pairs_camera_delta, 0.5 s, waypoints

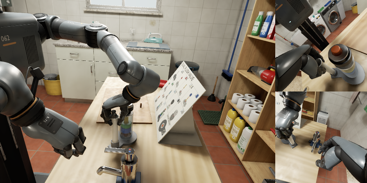R -182 140 459, -17 67 72, 95 32 -7, 22, tips 17 28 124, 25 66 125, 6 66 125, -13 40 67. L -86 113 666, -8 90 44, 97 17 -18, 14, tips 16 -31 123, 25 -62 125, 6 -60 123, -14 -43 56. Base. Camera 520, 5 -91 -42

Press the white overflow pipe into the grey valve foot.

R: position x=+2 y=+1 z=+0 rotation rx=+0.0 ry=-0.1 rz=+0.1 grip=+1 thumb thumb_x=+0 thumb_y=+0 thumb_z=+0 index index_x=+0 index_y=+1 index_z=+0 middle middle_x=+0 middle_y=+0 middle_z=+0 ring ring_x=+0 ring_y=+0 ring_z=+0 | L: position x=+0 y=+15 z=+7 rotation rx=+0.1 ry=+0.0 rz=+0.1 grip=-13 thumb thumb_x=+5 thumb_y=-35 thumb_z=-16 index index_x=-2 index_y=+21 index_z=-8 middle middle_x=+0 middle_y=+15 middle_z=-7 ring ring_x=+0 ring_y=+1 ring_z=+1 | base forward=+0 left=+0 turn_left=+0.0
